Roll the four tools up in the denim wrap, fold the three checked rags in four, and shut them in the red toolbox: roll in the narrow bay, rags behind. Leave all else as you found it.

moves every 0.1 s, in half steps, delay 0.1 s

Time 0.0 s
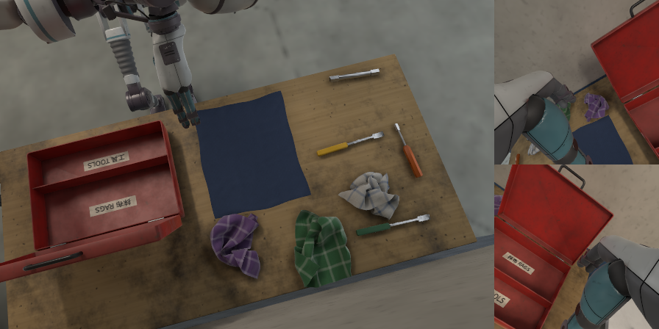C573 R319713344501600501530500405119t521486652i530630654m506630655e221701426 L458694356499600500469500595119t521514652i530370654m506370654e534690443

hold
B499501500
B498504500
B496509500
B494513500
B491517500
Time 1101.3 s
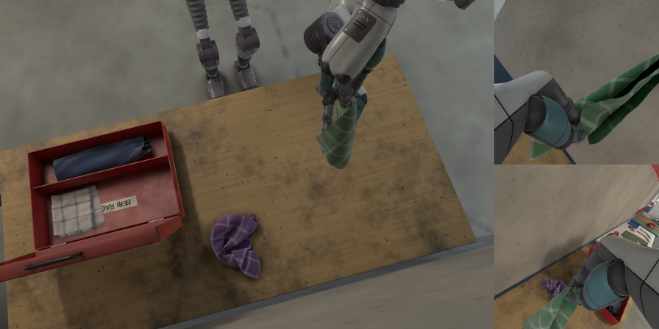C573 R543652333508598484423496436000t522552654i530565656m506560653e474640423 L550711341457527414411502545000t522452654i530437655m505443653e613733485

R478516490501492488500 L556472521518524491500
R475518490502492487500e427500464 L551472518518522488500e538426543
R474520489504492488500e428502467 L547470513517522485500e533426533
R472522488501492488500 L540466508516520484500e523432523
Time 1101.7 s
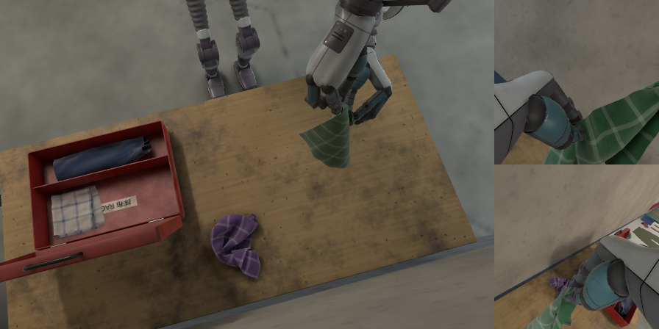C573 R539655331517597485427503432000t522552654i530565656m506560653e458640414 L560705345447541426419501559000t522451654i530436655m505443653e622720495

R474526489501492488500 L534466504516518484500
R474526489501492488500 L530466499515518481500
R474526489501492488500 L528466498516518480500
R474526489501492488500 L528466498514518480500
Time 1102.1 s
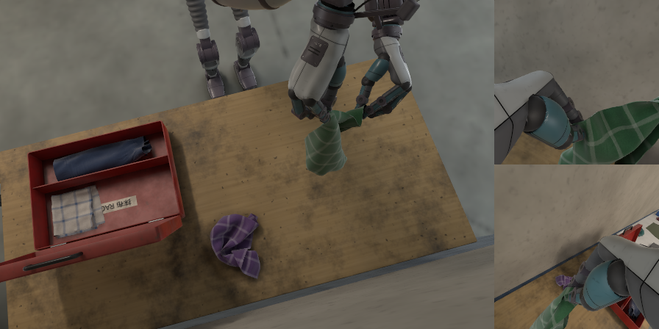C573 R534660329525596487431508428000t522552654i530565656m506561653e444642407 L567699346443555438428504569000t522451654i530436655m505443653e625707498

R474526489501494488500 L528466498514518480500
R474526489501494488500 L528468498514518480500
R475526490501492488500 L527464497515518479500
R475526490501492488500 L522466496515516479500
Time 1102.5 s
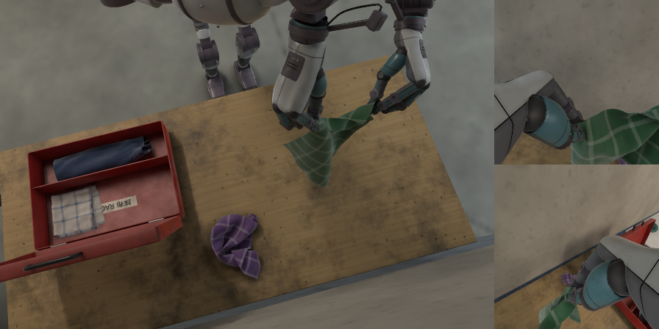C573 R529665327533594488436513425000t522552654i530565656m506561653e431647402 L573693347445568452438506579000t521451653i530436655m505443653e625699496

R477526491501492488500 L518466495513516477500
R481526492501490488500e447522488 L513468495513516477500e488458475
R485526494501490488500 L509468494511514476500
R486526495501490488500 L505468493510514475500
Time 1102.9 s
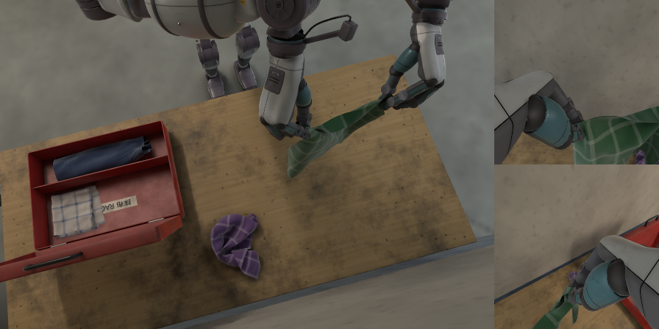C573 R525670325541591491442518421000t522552654i530565656m506561653e420652399 L576687346451580465449506586000t521451653i530436655m505443653e623691490

R488524496500490490500 L503470492510514475500
R489524495498490489500 L501470491510514475500
R488524496498490489500e459540489 L501472491510512475500
R489524498500492490500 L500474493509512477500
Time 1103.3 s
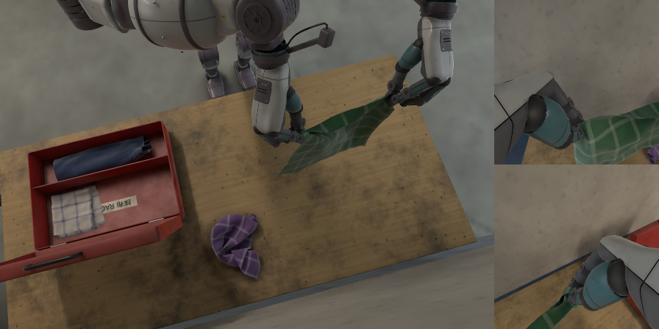C573 R523675324549587493449522417000t522552653i530565656m506561653e411657397 L577681345463589475459508591000t521450653i530436655m505443653e619684484

R491520499501492491500 L501476496506510480500
R494512498500494493500 L501482498505506486500
R496508499 L503490499504504491500
hold
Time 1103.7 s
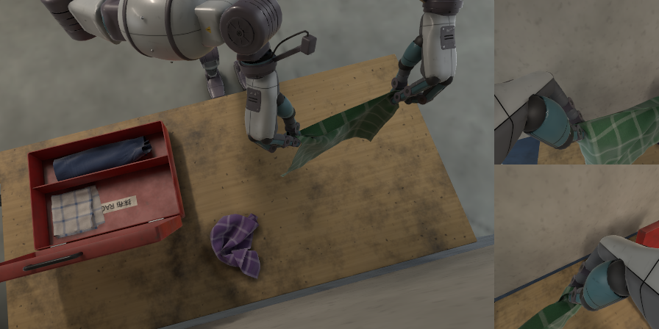C573 R522679324554584495455524414000t522552653i530565656m506561653e405664396 L578677345472594481466509594000t521450653i530436655m505443653e615678479

hold
R501502498
hold
hold
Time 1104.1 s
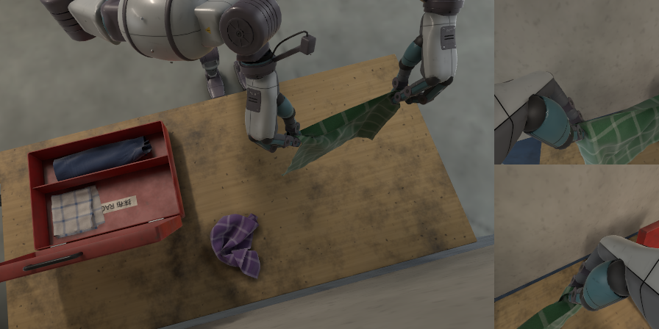C573 R522679324554584495455524414000t522552653i530565656m506561653e405664396 L578677345473595482467508594000t521450653i530436655m505443653e615677478

hold
hold
hold
hold
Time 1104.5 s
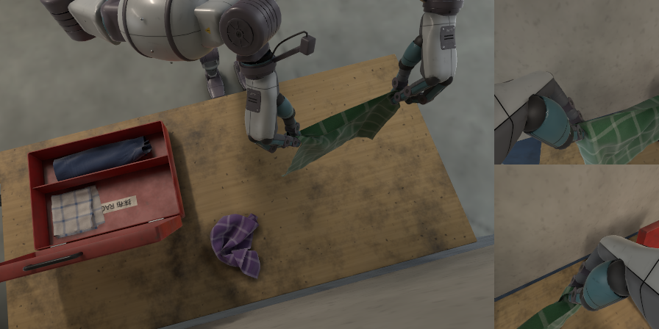C573 R522679324554584495455524414000t522552653i530565656m506561653e405664396 L578677345473595482467508594000t521450653i530436655m505443653e615677478

hold
hold
hold
hold
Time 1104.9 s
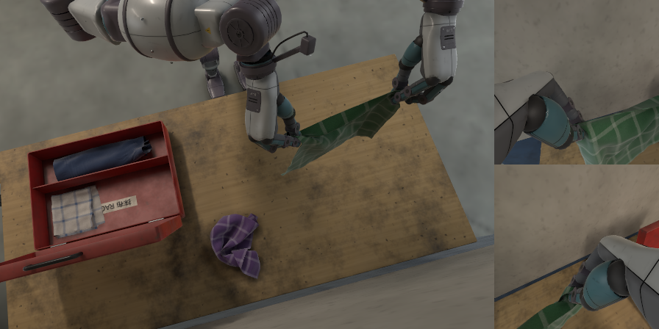C573 R522679324554584495455524414000t522552653i530565656m506561653e405664396 L578677345473595482467508594000t521450653i530436655m505443653e615677478

hold
hold
hold
hold
R502504501498500499500 L498498499
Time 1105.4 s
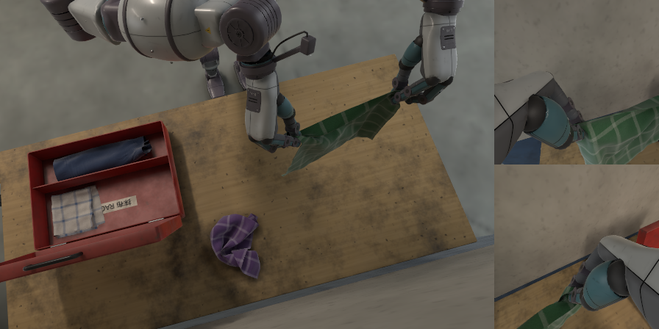C573 R522679324554584495455524414000t522552653i530565656m506561653e405664396 L578677345473595482467508594000t521450653i530436655m505443653e615677478

R505510503498500496500 L498496499499498497500
R507522507496502495500 L498490499501494496500
R509530508494506491500 L497486501501492496500
R514540512491508489500 L496482499501490496500
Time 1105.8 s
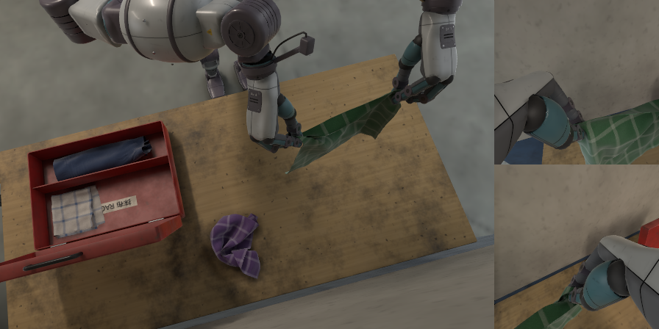C573 R523682325556583493454524414000t522552653i530565656m506561653e403666395 L578675344476595482464509593000t521450653i530436655m505443653e614676478

R517544514489508488500 L496482499503490495500
R519548515489508488500e486528495 L494480498505490493500
R517548514492508487500e485526497 L494480498503488492500e487470491
R517550514492508487500 L496482499502488494500
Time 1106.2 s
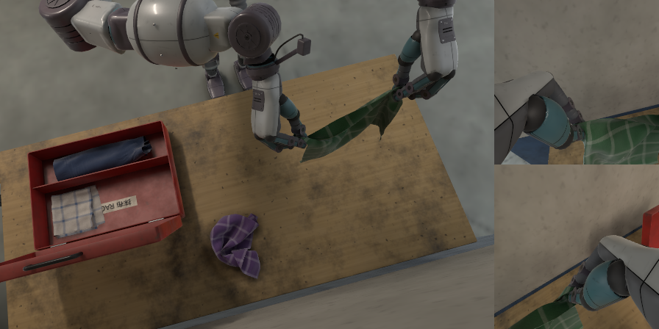C573 R527691327562577484451522415000t522552653i530565656m506561653e400672395 L577672344480596482458508590000t521450653i530436655m505443652e612673476

R519544515490508486500 L496478499502488494500
R521546519489508488500 L496484499505488493500
R524542519489508488500 L492484497503488492500
R527538521488506489500e505526496 L489484498503486492500
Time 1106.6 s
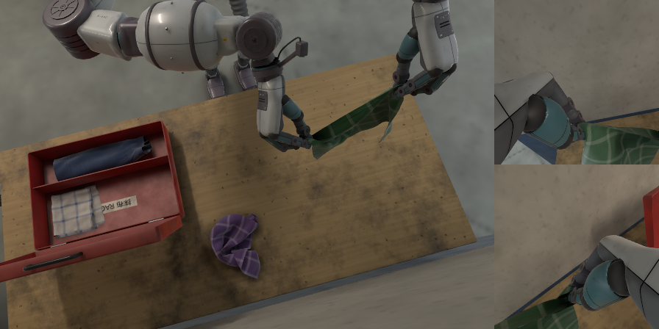C573 R531700330568569475448521417000t522552654i530565656m506561653e398679394 L576668344486597482451509587000t521450653i530436655m505443652e610668474

R530536523488506489500e509522497 L488486496505486493500
R531534526488506489500e512524496 L486486495505486493500
R532532527486506488500e515528496 L488484496505486493500
R532536527486504488500e515530496 L488488496505484493500
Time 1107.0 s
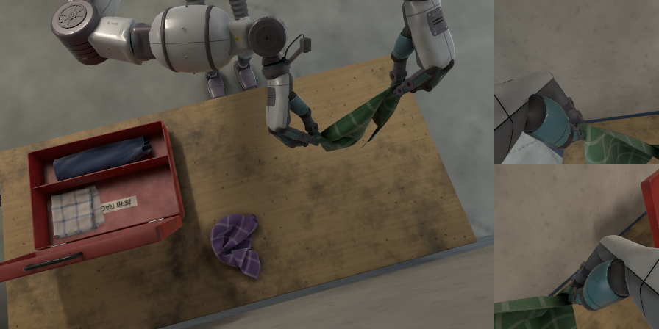C573 R537706335572561467446518418000t521552654i530565656m506561654e400684393 L574665343492598484443509582000t521450653i530436655m505443652e606663471

R532532527488504489500 L488484496505484493500
R527530524490504490500 L491486496505486493500
R525526520490504490500e524544497 L489488498503488495500
R517522514492504494500e518548498 L494490498502492497500
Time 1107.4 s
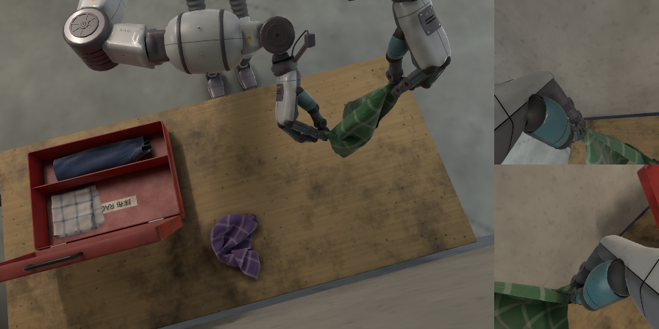C573 R543712340575553460445515418000t521552654i530565656m506561654e404690392 L572663343498599486435509576000t521450653i530436655m505443652e601658467

R512516508495502497500e513542499 L497492498502496497500
R505508503e507524500 L500496500501498498500
L500496500
hold
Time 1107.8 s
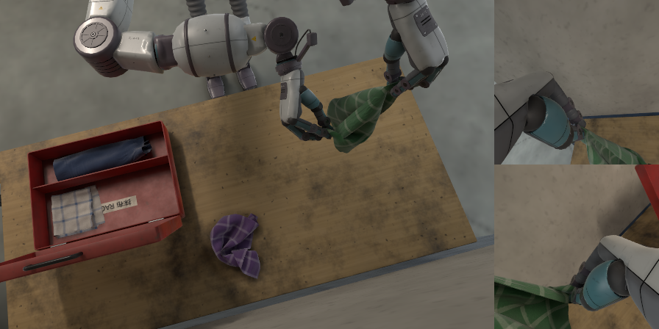C573 R545714342576549457445514418000t522552654i530565656m506561654e407698392 L571662342500599488433509574000t521450653i530436655m505444652e598657465

hold
hold
hold
hold
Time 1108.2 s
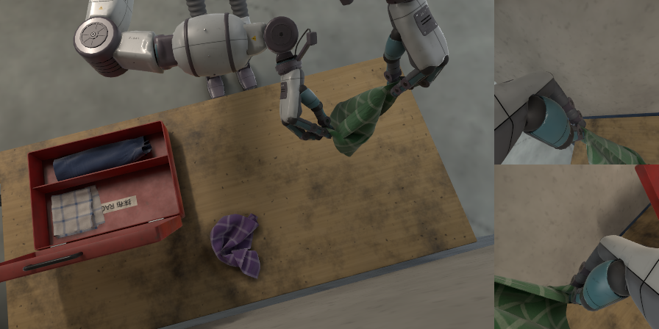C573 R545714342576549457445514418000t522552654i530565656m506561654e407698392 L572662342500599487433509574000t521450653i530436655m505444652e598657465

hold
hold
hold
hold
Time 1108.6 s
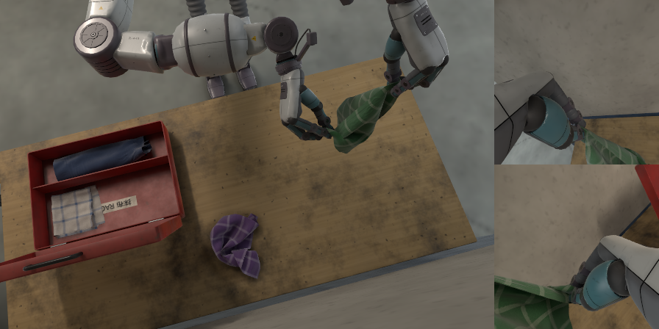C573 R545714342576549457445514418000t522552654i530565656m506561654e406698392 L572662342500599487433509574000t521450653i530436655m505444652e598657465

hold
hold
hold
hold
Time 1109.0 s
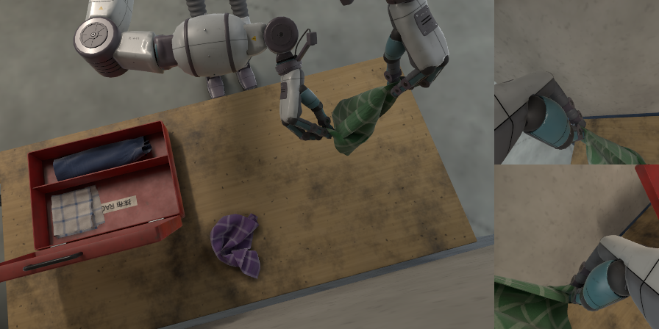C573 R545714342576549457445514418000t522552654i530565656m506561654e406698392 L572662342500599487433509574000t521450653i530436655m505444652e598657465

hold
hold
hold
hold
